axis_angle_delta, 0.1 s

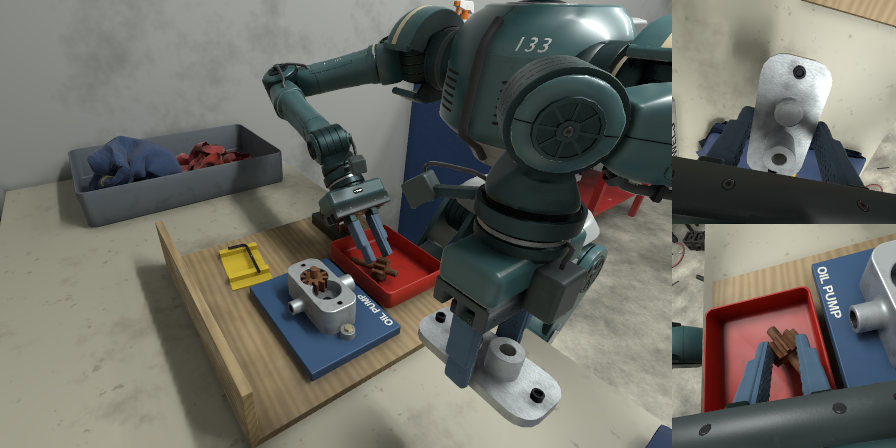R 321 -2 64, -2 71 -70, 100 1 -1, 24. L 429 278 164, 0 1 -100, -100 -1 0, 58. Base. Camera 667 398 432, -47 -72 -51, -84 54 1

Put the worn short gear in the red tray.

right position: 0.4 -0.2 4.4; rotation: -1.00 -0.04 0.04 11.6
left position: 0.0 0.0 0.1; gripper: 4.8
base: 0.0 0.0 0.0
